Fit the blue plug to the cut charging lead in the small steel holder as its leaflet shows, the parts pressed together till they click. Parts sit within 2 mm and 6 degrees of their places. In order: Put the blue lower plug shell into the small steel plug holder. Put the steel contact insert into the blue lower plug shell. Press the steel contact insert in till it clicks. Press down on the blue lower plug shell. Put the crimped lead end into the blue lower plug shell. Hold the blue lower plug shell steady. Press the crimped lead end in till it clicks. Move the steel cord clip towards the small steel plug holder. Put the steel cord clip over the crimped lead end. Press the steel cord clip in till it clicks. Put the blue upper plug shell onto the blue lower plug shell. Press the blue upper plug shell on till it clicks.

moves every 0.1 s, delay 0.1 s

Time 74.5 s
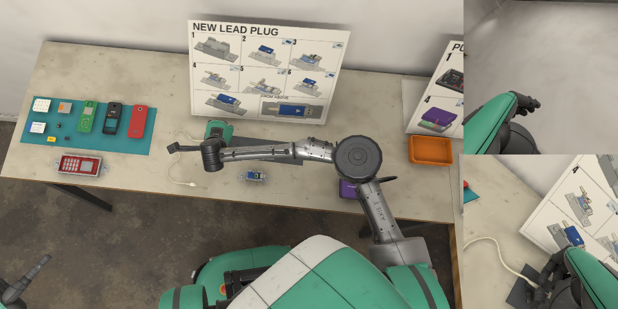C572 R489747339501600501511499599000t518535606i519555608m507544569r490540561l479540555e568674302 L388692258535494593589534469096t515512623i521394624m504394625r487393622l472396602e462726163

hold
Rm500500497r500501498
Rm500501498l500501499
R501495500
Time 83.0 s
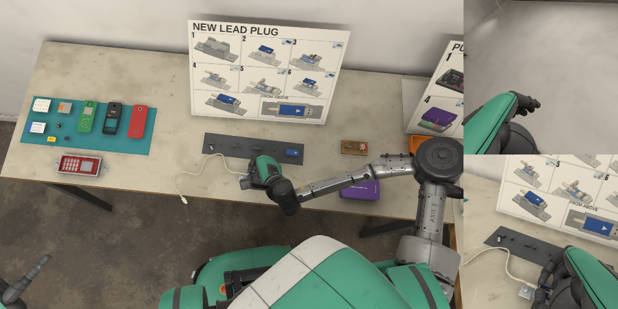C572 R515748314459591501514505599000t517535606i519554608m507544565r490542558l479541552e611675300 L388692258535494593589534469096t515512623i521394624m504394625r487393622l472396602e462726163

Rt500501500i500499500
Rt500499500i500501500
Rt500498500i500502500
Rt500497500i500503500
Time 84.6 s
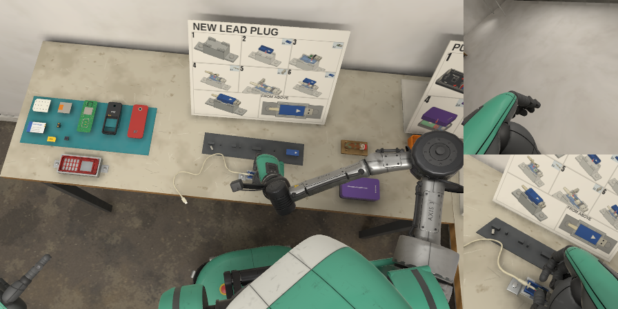C572 R520745313481598501512501599005t517533607i518561608m507544572r490541563l478540556e606669301 L388692258535494593589534469096t515512623i521394624m504394625r487393622l472396602e462726163

R507497498500498487500r500500502
R505498499500498489500l500500501
R503499500500499493500r500500502
R501499500r500499501l501500501
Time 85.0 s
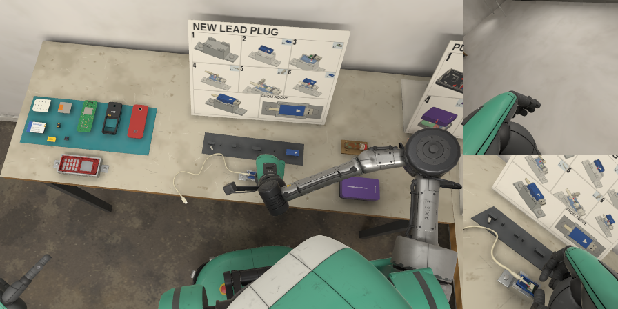C572 R523744312499600500509500600004t517533607i518561608m507544574r490541565l478540558e600665302 L388692258535494593589534469096t515512623i521394624m504394625r487393622l472396602e462726163

Rr500499501
hold
Rt500502500i500497500l500499501
R498502500500501500500t500505500i500494500
R496503500500503500500
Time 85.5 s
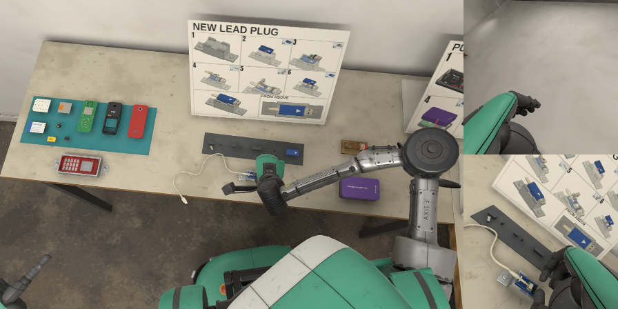C572 R523744312499600500510500600001t517535607i518559608m507544574r490540566l478540559e599665302 L388692258535494593589534469096t515512623i521394624m504394625r487393622l472396602e462726163

R496504500500503500500i500494500
R497505500500503500500i501495499
R498506500t500501500
R499507499t500502500
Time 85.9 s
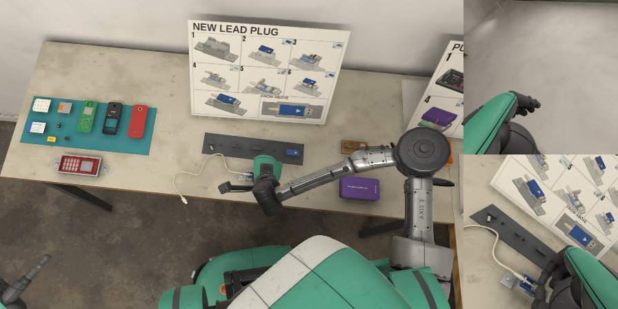C572 R521746312500600500514500599000t517538607i519553608m507544574r490540566l478539559e597666302 L388692258535494593589534469096t515512623i521394624m504394625r487393622l472396602e462726163

R500507499t500504500
R500508500t500504500i500499500e498501501
R501510500t501500500
R501512499t501502499i500497499m499500499r500500499l501500499
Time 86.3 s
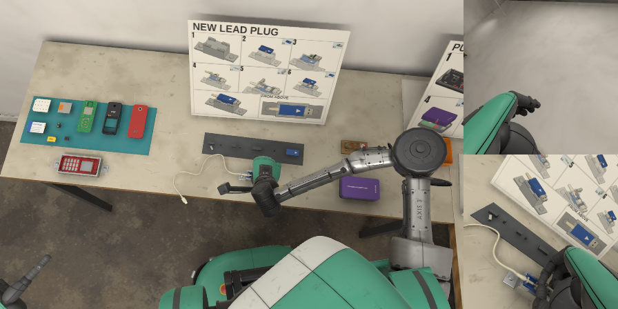C572 R521747312499600501514499599000t517541606i519552607m507544574r490540566l478539559e596667303 L388692257535494593589534469096t515512623i521394624m504394625r487393622l472396602e462726163

R501512499t502504497i501494497m500500497r500500497l501500497
R501511499t502507497i501493497
Rm500500497r500500497
Ri501494499m500500497r500500497l501500498
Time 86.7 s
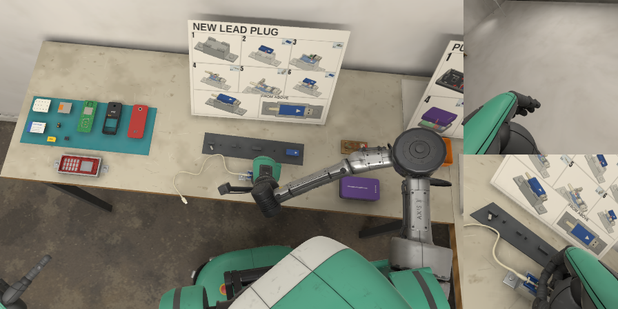C572 R521748312499600501514499599000t517540604i520551605m507544571r490540563l479539557e596668303 L388692257535494593589534469096t515512623i521394624m504394625r487393622l472396602e462726163

R501509499m500500497l501500498
R501505499
R501500499t501506499m500500497r500500497l500500498
R501495499
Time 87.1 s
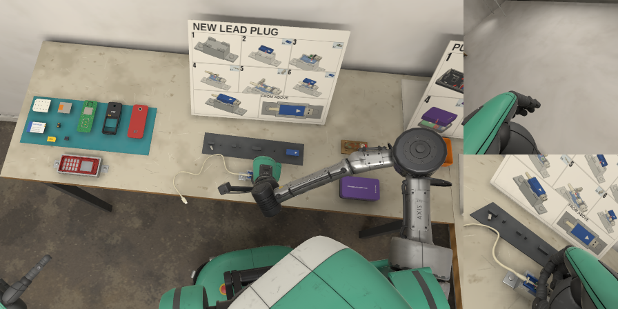C572 R521747312499600501514499599000t517540605i520551606m507544568r490540561l479539554e596667303 L388692258535494593589534469096t515512623i521394624m504394625r487393622l472396602e462726163

R502491499499499499500m500500497l500500498
R504489500500497500500t501507497i501494497m500500497r500501498l500501498
R505491500501496500500m500500497
R504495500500497500500t501507496m500501498r500501498
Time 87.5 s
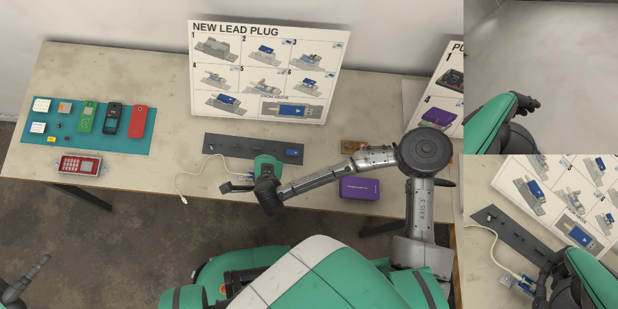C572 R522744312500600500511500599000t517541606i522550607m507544564r490540558l479540552e598666302 L388692258535494593589534469096t515512623i521394624m504394625r487393622l472396602e462726163

Ri498494497r500501499l500501499
Rt502507496
Rt501507496r499501499l500501499
Rt501505498i497498499m500501498r499501498l500501499
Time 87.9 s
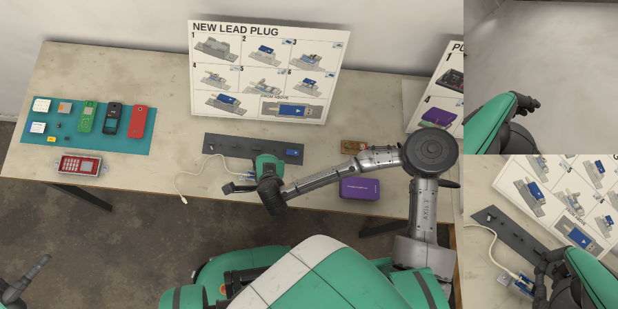C572 R523744312500600500509500600000t517541606i524549607m507545563r490541557l478541551e600665302 L388692258535494593589534469096t515512623i521394624m504394625r487393622l472396602e462726163

Rt500501499i496501500m500500499r499502499l500501500
R501500500500500501500i497501500m500499502r500501501l500499502
Rm500499504r500500503l501499503
Rm500499505r500499503
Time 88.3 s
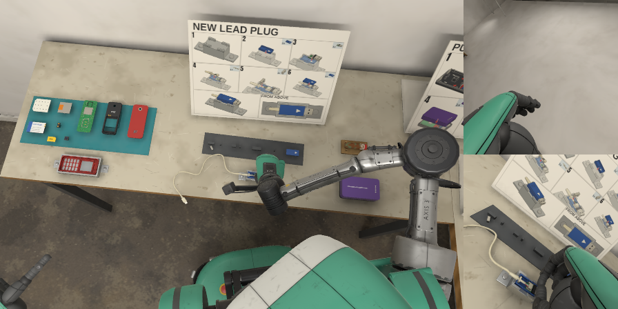C572 R523744312499600500509500600000t517540606i520551608m507544564r490542557l478541552e600665302 L388692258535494593589534469096t515512623i521394624m504394625r487393622l472396602e462726163

R500500500r500499503l501499502
hold
R499495501500499500500t500500499i500500499m500500502r500500502l500500501
R498489501500497500500t500497500i500505500m500500504r500500502l500500502
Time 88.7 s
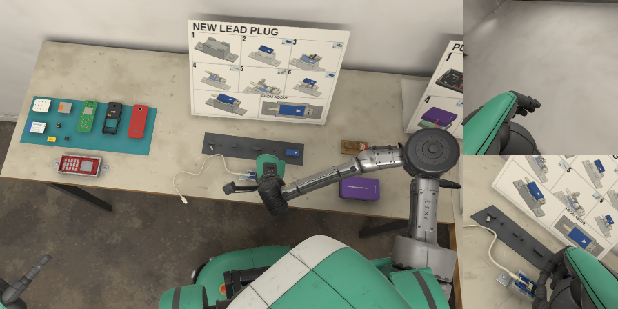C572 R523743312499600500509500600000t517540606i520552607m507544567r490541560l479540554e600665302 L388692258535494593589534469096t515512623i521394624m504394625r487393622l472396602e462726163

R494488504500490499500t500494501i499509501m500500506
R489492507500482498500t500494501m500500505r500500502
R484496511499475499500r500500502l500500502e507494497
R482499513499470499500r500500502
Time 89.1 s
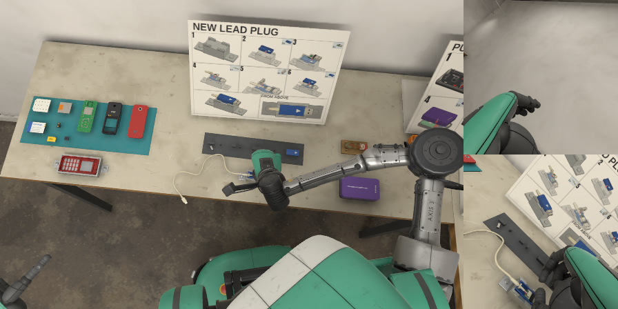C572 R519739315501600499486501599003t517534606i519560608m507544573r490541562l478540556e603663301 L388692258535494593589534469096t515512623i521394624m504394625r487393622l472396602e462726163

R481500513499468499500t501500500r500500502
R481500513499468499500i499499499r500500502l500500501
R480499513499468499500l500500501e503498499
R480499513499468499500r500499501e499497500
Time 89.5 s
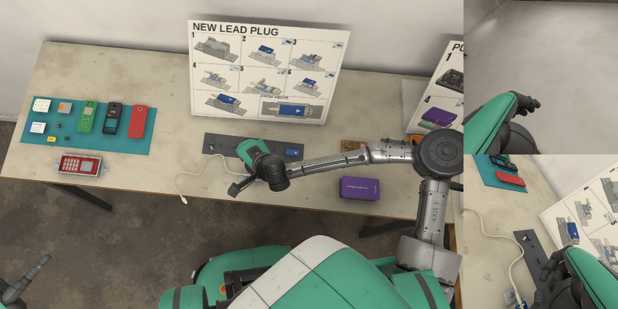C572 R511740321504600498443504582003t517534606i518560608m507544574r490541565l478540558e605662300 L388692258535494593589534469096t515512623i521394624m504394625r487393622l472396602e462726163

R480499513499468499500r500499501e495498501
R481501513499469499500l501499501
R480499514500469499500
R480500513499468499500
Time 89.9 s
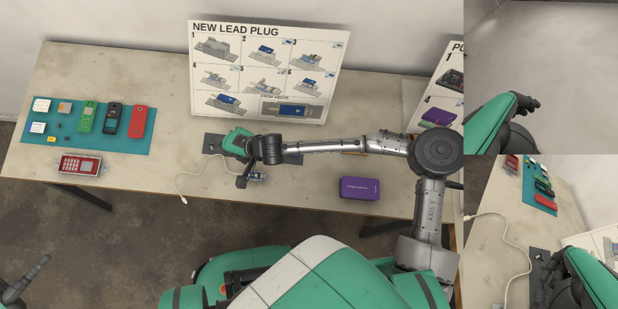C572 R503739326507600500413506549003t517534606i518560608m507544574r490540566l479539559e601663301 L388692258535494593589534469096t515512623i521394624m504394625r487393622l472396602e462726163

R480500513499468499500
R480500513499468499500
R481500513499468499500
R481500514500468499500
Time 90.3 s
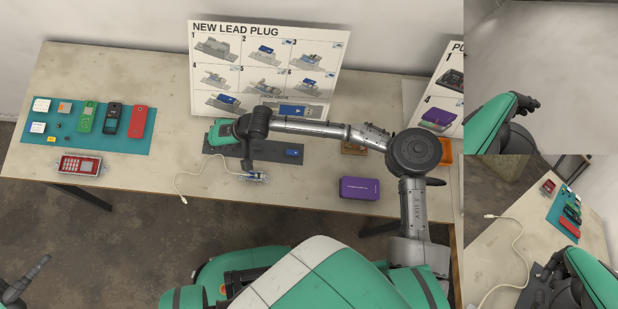C572 R495739332509600501401509505003t518534606i518560608m507544574r490540566l479539559e592673304 L388692258535494593589534469096t515512623i521394624m504394625r487393622l472396602e462726163

R481500513500469499500
R482500511500471499500
R486503509500477499500
R491508506500485499500
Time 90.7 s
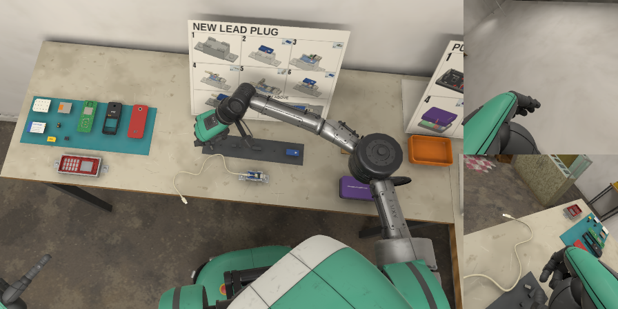C572 R487740337509599504407510465003t518534606i518560608m507544574r490540566l479539559e575681303 L388692258535494593589534469096t515512623i521394624m504394625r487393622l472396602e462726163

R496512503500492499500
R499514501
R500510501
hold
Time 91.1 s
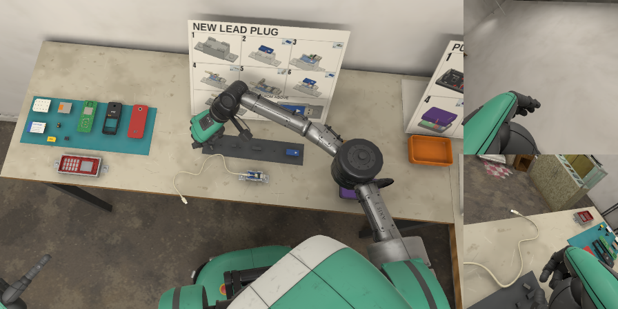C572 R486745338510599504410511459003t518534606i518560608m507544574r490540566l479539559e570684302 L388692258535494593589534469096t515512623i521394624m504394625r487393622l472396602e462726163

hold
hold
R502506496501501500500e508499502
R504512493501502500500e512501503
R504514493500502500500e511503501
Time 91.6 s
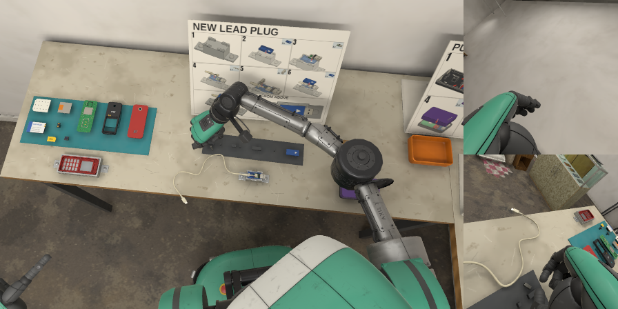C572 R486746337510599505409511459003t518534606i518560608m507544574r490540566l479539559e571684302 L388692258535494593589534469096t515512623i521394624m504394625r487393622l472396602e462726163

R503511495
R501511497500501501500
R500510498
R500506500
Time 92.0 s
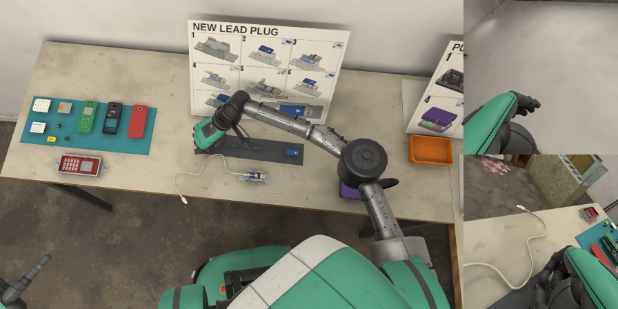C572 R488751335510599505409511461003t518534606i518560608m507544574r490540566l479539559e574686302 L388692258535494593589534469096t515512623i521394624m504394625r487393622l472396602e462726163

hold
hold
hold
Rt500504500i501495500
hold
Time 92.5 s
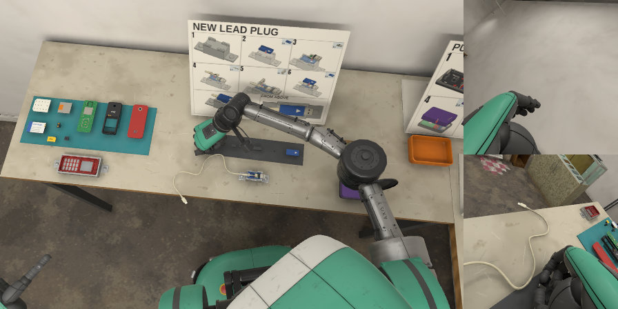C572 R488753335509599505408511461002t518534606i518559608m507544574r490540566l479539559e574687302 L388692258535494593589534469096t515512623i521394624m504394625r487393622l472396602e462726163

Rt500504500
Ri500495500
Rt500502500
Rt500497500i500499500
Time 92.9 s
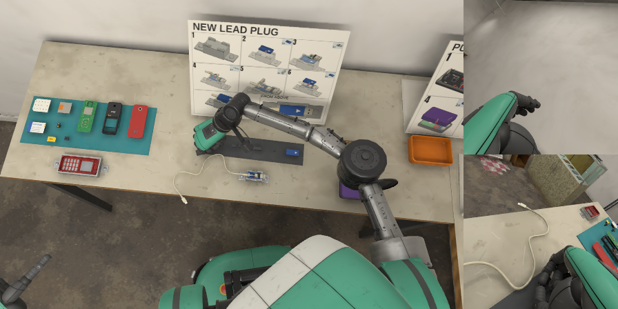C572 R487753335509599505408511461000t518538607i519554609m507544574r490540566l479539559e574687302 L388692258535494593589534469096t515512623i521394624m504394625r487393622l472396602e462726163

Rt500500498i500498498m500500499r500500499l500500499
Rt501502497i501497497m500500497r500500497l500500497
R500498500t501504498i501496498
R500494500m500500497r500500497
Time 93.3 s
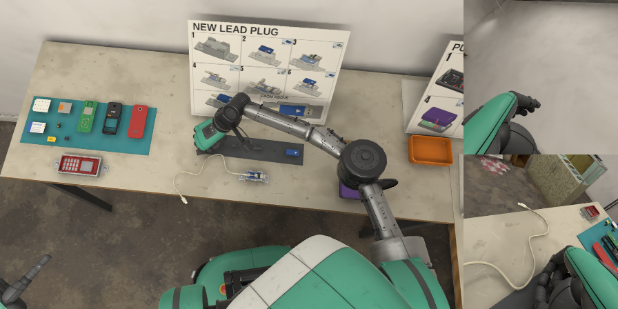C572 R488753335509599505408511461000t518537605i519553607m507544571r490540563l479539557e574687302 L388692258535494593589534469096t515512623i521394624m504394625r487393622l472396602e462726163

R500491500t500504499m500500497r500500497l501501498
R500491500m500500497l501501498
R501493500m500500497r500500497l501501498
Rm500500497l500500498
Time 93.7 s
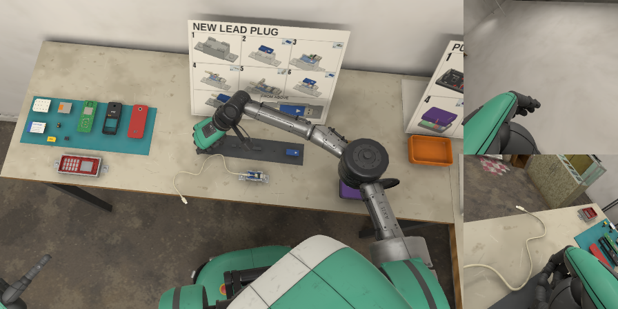C572 R487749335509599505408511461000t518537606i519553608m507544568r490540561l479540555e575685303 L388692258535494593589534469096t515512623i521394624m504394625r487393622l472396602e462726163

hold
Rm500501498r500501498l500501498
hold
R500495500
R500487500r500501499
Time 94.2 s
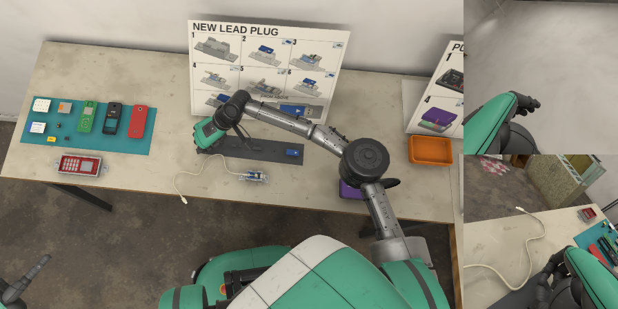C572 R488749335509599505408511461000t518537606i519553608m507545565r490541558l479541552e575685303 L388692258535494593589534469096t515512623i521394624m504394625r487393622l472396602e462726163

R504479499500503500500
R512476499500507500500e520482504
R526480499500515500500
R541490498500523500500
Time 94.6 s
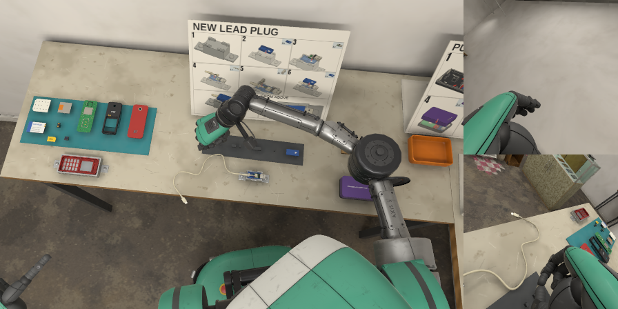C572 R493740334510599505405511472000t518537606i519553608m507545565r490542557l479541552e584678304 L388692258535494593589534469096t515512623i521394624m504394625r487393622l472396602e462726163

R548498496499527500500
R545501496499526501500e552484493
R534505497499520501500
R520509497499513500500
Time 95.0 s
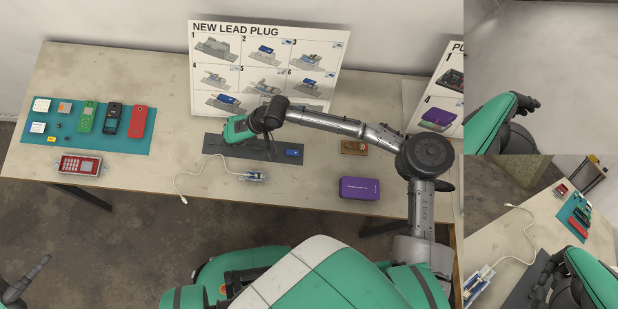C572 R511740333509600501401509507000t518537606i519553608m507545565r490542557l479541552e606673301 L388692258535494593589534469096t515512623i521394624m504394625r487393622l472396602e462726163

R509515498499506499500
R503519500
R501521501
R500520500500500500500
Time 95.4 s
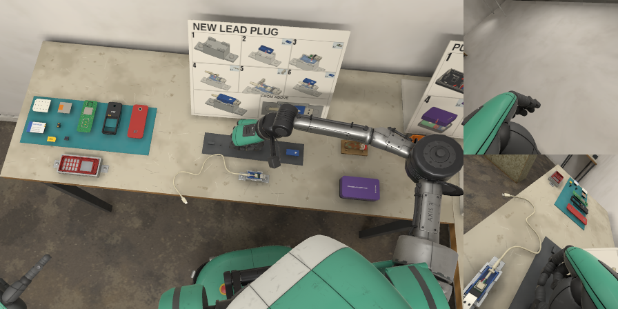C572 R513748333510599499401510512000t518537606i519553608m507545565r490542557l479541552e607675301 L388692258535494593589534469096t515512623i521394624m504394625r487393622l472396602e462726163

R500516499
R500511500
R500506500
hold
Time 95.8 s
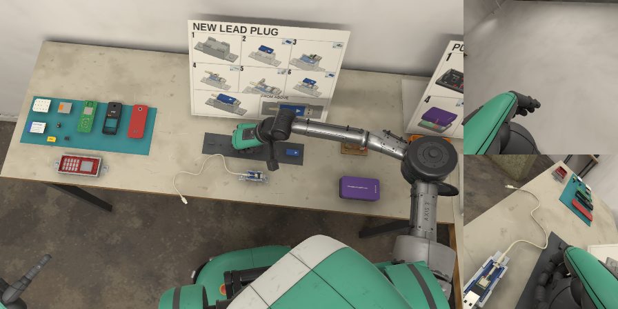C572 R513753332510599499401510512000t518537606i519553608m507545565r490542557l479541552e607678301 L388692258535494593589534469096t515512623i521394624m504394625r487393622l472396602e462726163

hold
hold
Rt500502499i500498499
Rt500500501i500499500
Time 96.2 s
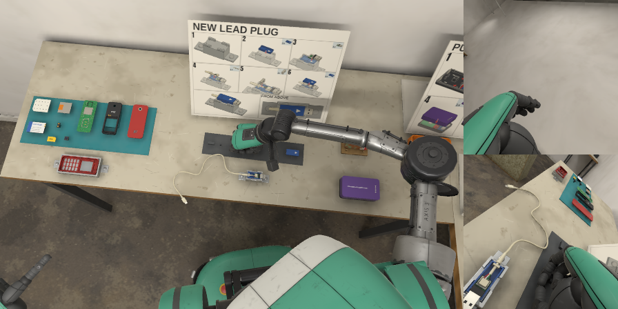C572 R513753332510599499401510512000t517537606i519553608m507545565r490542557l479541552e607678301 L388692258535494593589534469096t515512623i521394624m504394625r487393622l472396602e462726163

Rt500499500i500501500
Rt500498500i500502500
Rt500497500i500503500
Rt500497500i500503500
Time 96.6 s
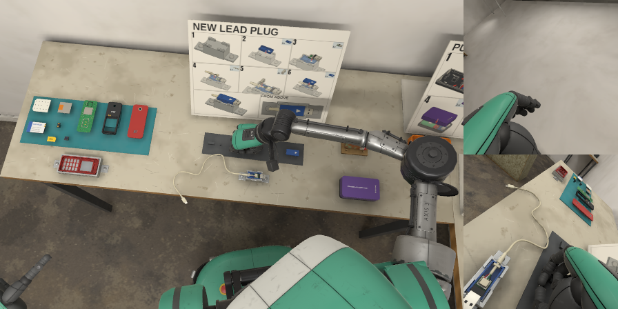C572 R513753332510599499401510512000t517536606i519555608m507545565r490542557l479541552e607678301 L388692258535494593589534469096t515512623i521394624m504394625r487393622l472396602e462726163

Rt500499500i499504500m500499503r500500502l500499502
Rt500501500m500499505r500500504l500499504
R500497500m500499507r500499503l500499503e500495500
R500491500m499500506r500497504l501498503
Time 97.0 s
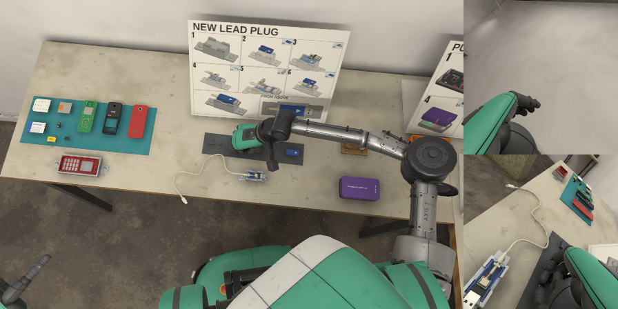C572 R513753332510599499401510512001t517535606i518559608m507544570r490541561l478540555e606677301 L388692258535494593589534469096t515512623i521394624m504394625r487393622l472396602e462726163

R500490500m499499503r500498504l501498503
R500494500m500500502l500499504
hold
R500499500r500501501
